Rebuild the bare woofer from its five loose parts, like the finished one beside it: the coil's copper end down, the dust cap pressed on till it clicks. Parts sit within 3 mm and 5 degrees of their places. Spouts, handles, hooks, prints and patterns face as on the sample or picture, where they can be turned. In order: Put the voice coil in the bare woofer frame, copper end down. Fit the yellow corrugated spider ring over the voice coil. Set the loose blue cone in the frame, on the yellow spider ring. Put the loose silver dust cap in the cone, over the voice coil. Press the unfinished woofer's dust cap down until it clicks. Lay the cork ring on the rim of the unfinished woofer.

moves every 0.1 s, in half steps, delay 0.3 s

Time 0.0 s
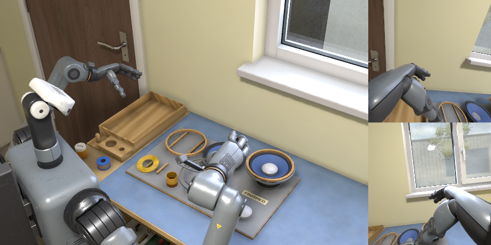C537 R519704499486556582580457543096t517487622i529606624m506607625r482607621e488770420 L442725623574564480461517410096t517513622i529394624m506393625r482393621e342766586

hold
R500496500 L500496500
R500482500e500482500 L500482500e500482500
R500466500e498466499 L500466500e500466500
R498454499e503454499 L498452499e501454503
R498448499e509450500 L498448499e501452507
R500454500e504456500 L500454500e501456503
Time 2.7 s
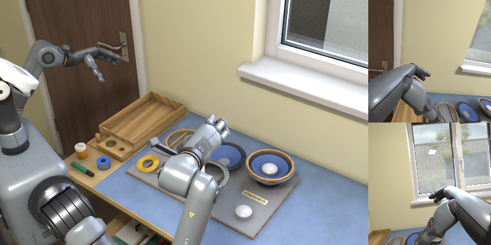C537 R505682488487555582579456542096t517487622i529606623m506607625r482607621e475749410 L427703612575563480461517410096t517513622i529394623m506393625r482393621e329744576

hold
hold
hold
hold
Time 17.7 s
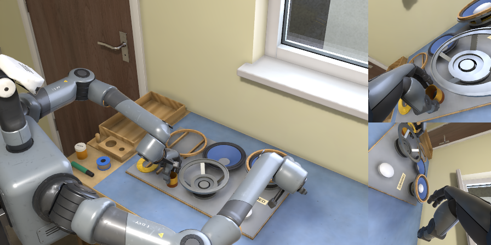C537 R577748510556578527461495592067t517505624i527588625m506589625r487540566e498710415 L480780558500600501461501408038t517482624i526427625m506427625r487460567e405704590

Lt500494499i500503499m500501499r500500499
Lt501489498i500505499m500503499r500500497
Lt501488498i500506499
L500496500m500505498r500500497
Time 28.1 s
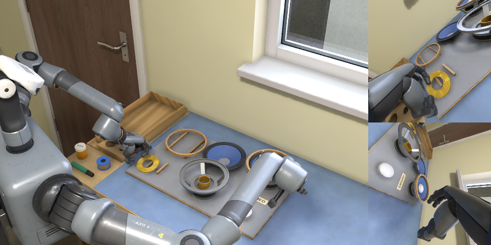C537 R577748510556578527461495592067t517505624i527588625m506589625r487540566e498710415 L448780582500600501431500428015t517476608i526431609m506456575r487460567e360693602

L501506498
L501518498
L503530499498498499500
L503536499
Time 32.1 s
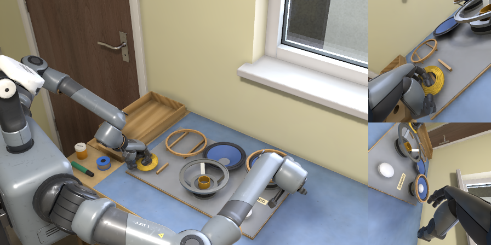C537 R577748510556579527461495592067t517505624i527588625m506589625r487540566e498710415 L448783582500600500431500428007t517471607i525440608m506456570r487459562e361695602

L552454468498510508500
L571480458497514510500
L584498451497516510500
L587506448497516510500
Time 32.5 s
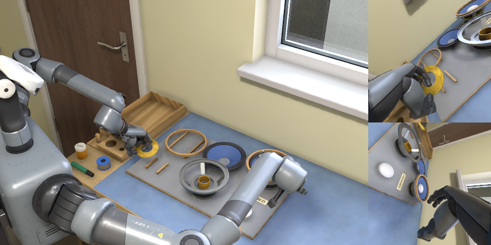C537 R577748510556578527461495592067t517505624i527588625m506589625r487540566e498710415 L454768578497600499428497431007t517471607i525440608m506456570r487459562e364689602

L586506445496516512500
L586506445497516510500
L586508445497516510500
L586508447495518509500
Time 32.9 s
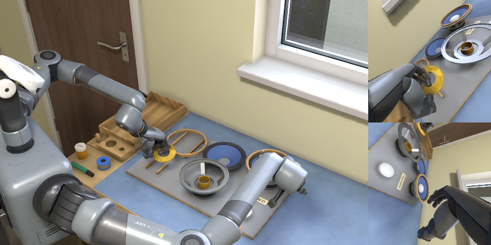C537 R578748510556579527461495592067t517505624i527588625m506589625r487540566e498710415 L473768567488599497421489440007t517471607i525440608m506456570r487459562e386694599

L582508450495516509500
L570506455496514507500
L557504464497512505500
L539504477499508502500
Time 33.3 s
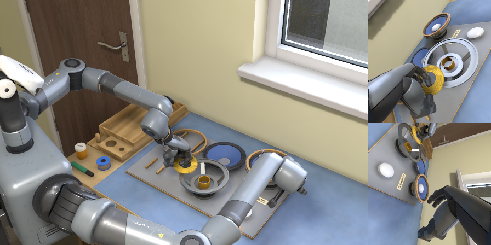C537 R578748510556579527461495592067t517505624i527588625m506589625r487540566e498710415 L491770555479598496415480451007t517471607i525440608m506456570r487459562e406699590

L523502487500504500500
L509500496
L503498499500500500500
hold
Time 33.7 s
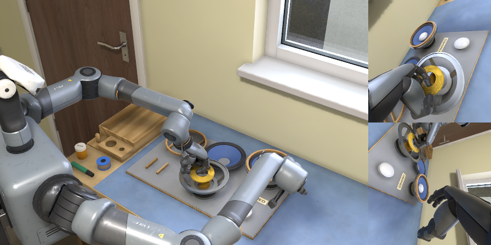C537 R578748510556578527461495592067t517505624i527588625m506589625r487540566e498710415 L500771549475597497413477456007t517471607i525440608m506456570r487459562e414700584

hold
L499506502495500502500
L501512503487498504500
L503518504480498508500
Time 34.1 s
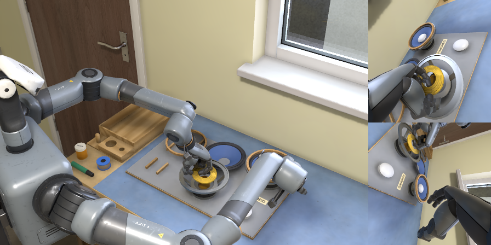C537 R577748510556578527461495592067t517505624i527588625m506589625r487540566e498710415 L501771549475597497413476456007t517471607i525440608m506456570r487459562e415700583

L503520504479498510500
L501518503485500508500
L500514500491500504500
L501510498
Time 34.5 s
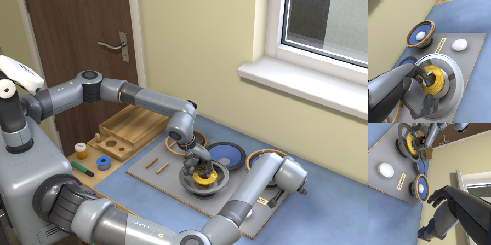C537 R577748510556578527461495592067t517505624i527588625m506589625r487540566e498710415 L501774549470594485415466459007t517471607i525440608m506456570r487459562e414705583

L500510500
hold
L500502500
hold
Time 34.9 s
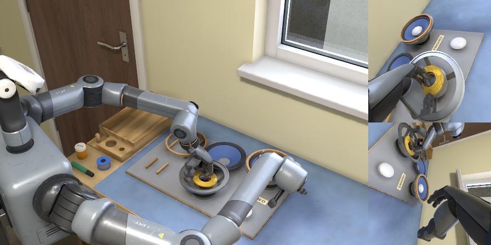C537 R577748510556578527461495592067t517505624i527588625m506589625r487540566e498710415 L501777549468593481416463460007t517471607i525440608m506456570r487459562e414707583

hold
L496498500
L494498499
hold
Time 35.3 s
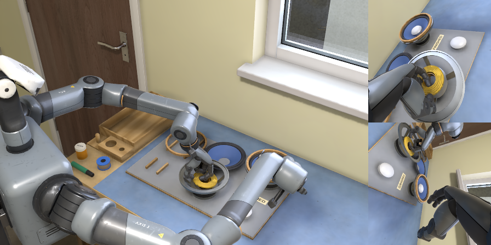C537 R577748510556578527461495592067t517505624i527588625m506589625r487540566e498710415 L501777549468593481416463460007t517471607i525440608m506456570r487459562e414707583

L496500500t501499500
Lt500499500i500501500
Lt500501500i500499500
Lt500502500i500498500
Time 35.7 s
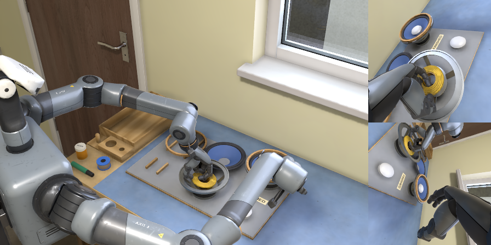C537 R577748510556578527461495592067t517505624i527588625m506589625r487540566e498710415 L500777549468593481416463460007t517471608i525440608m506456570r487459562e414707583

Lt500503500i500497500
Lt500503500i500497500
Li500496500
hold
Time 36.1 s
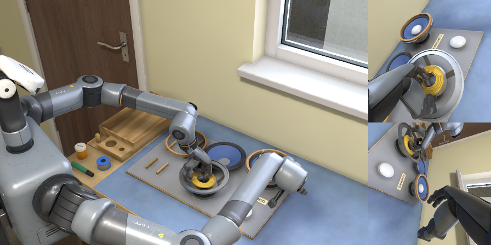C537 R577748510556578527461495592067t517505624i527588625m506589625r487540566e498710415 L500777549468593481416463460010t517474608i525438608m506456570r487459562e414707583

Li500497501
hold
L500498500
hold
L500498500i500499500
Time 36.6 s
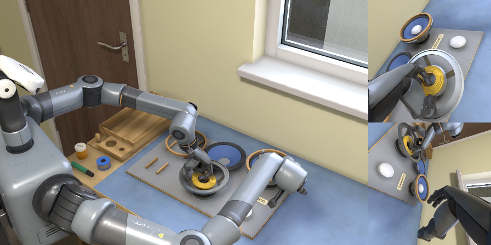C537 R577748510556578527461495592067t517505624i527588625m506589625r487540566e498710415 L500777549468593481416463460013t517475608i526435608m506456570r487459562e414707583

L500492500i500500499
L503482499i500499500m500500501r500500501
L505476498501504494500m500500503r500501502
L507476499504510488500m500500504r500501503
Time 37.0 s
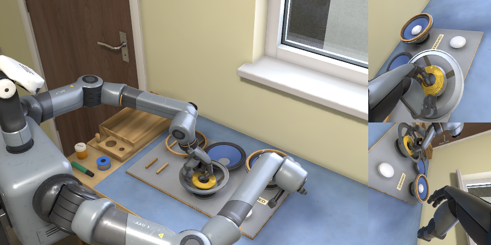C537 R577748510556578527461495592067t517505624i527588625m506589625r487540566e498710415 L500777549468593481416463460014t517475608i526434609m506456570r487459562e414707583

L509478500506516483500r500501503
L514480498509520478500m500500502
L514482498510520476500t500499500r500500502
L514482498509520478500
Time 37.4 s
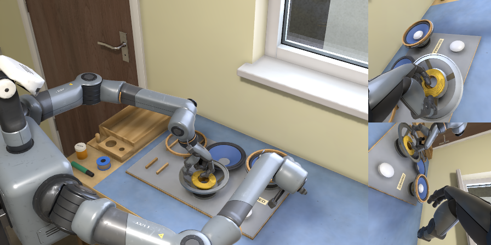C537 R577748510556578527461495592067t517505624i527588625m506589625r487540566e498710415 L502771549475596485411471466014t517475608i526433609m506456574r487460565e412704585

L514482498509520478500
L513482497509520478500
L510486498507516481500
L507492499505512487500
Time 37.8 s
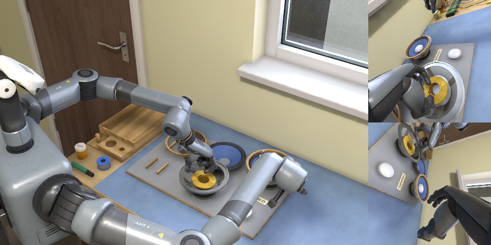C537 R577748510556578527461495592067t517505624i527588625m506589625r487540566e498710415 L506768549488599494404487477013t517475608i526433609m506456574r487460567e409702588

L504496500
hold
hold
hold
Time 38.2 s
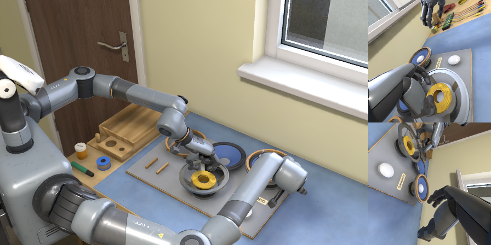C537 R577748510556578527461495592067t517505624i527588625m506589625r487540566e498710415 L508765549500600500401500488013t517474608i526433609m506456574r487460567e407702589

Lt500501501i500499502m500500501
Lt500506508i501491510m500499512
Lt500519515i502476516m500490532
Lt500532513i503468512m500462546
Lt501529507i502474504m500440537
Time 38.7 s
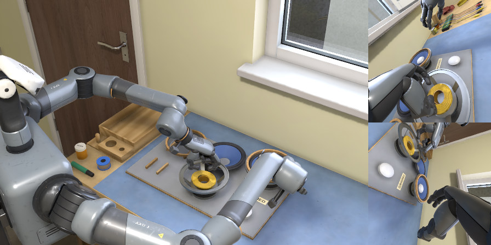C537 R577748510556578527461495592067t517505624i527588625m506589625r487540566e498710415 L508765549500600500401500487016t517476610i526431612m506457577r487460567e407702589

Lt500520501i501486500m500454520
Lt500509499m500472502
Lt500505499i500497499m500487499
Li500498499m500492499
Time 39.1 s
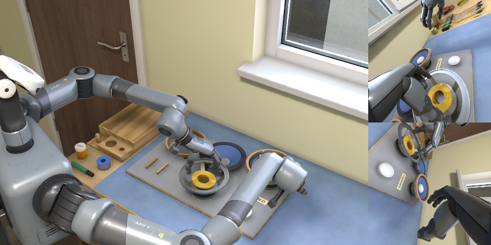C537 R577748510556578527461495592067t517505624i527588625m506589625r487540566e498710415 L508765549500600500401500487090t517508623i529398624m506405626r487460567e407702589

hold
Lt500498501i499506501m500504500
L500502500t500492502i499513502m500510500
L500504500t500488502i498516501m500512500
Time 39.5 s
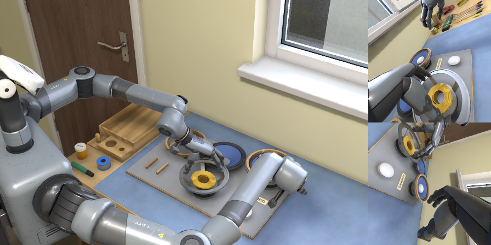C537 R577748510556578527461495592067t517505624i527588625m506589625r487540566e498710415 L508765549500600500401500487096t517513622i529394623m506393625r487460567e407702589

L500506500t500487501i499513500m500512500
L500508500i499511500m500512500
L500508500i499511500m500512500
L500508500500498500500i499505500m500512500
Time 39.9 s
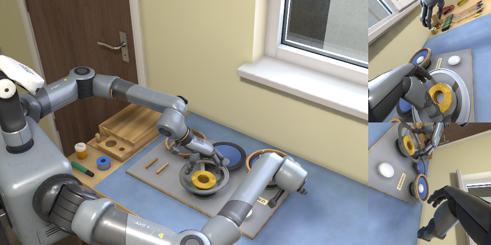C537 R577748510556578527461495592067t517505624i527588625m506589625r487540566e498710415 L508766549500600500401500487079t517503624i527411625m506406625r487460567e407702589

L500508500t499497498i500505500m500505500
L498508499t499492499m500505500
L498508499t500489500
L500508500t500498500i500502500
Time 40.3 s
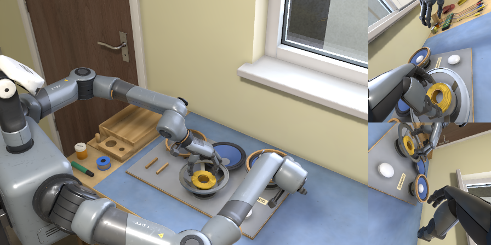C537 R577748510556578527461495592067t517505624i527588625m506589625r487540566e498710415 L508768549500600500401500487059t517496624i527420625m506419625r487460567e408703589

L500506500500498500500t501491500i500506500m500507499r500500498
L500506500t500497500i500501500m500501500r500500499
L500508500t500492499i500503499m500503499
L500508500t500499500i500497500m500497500r500500501
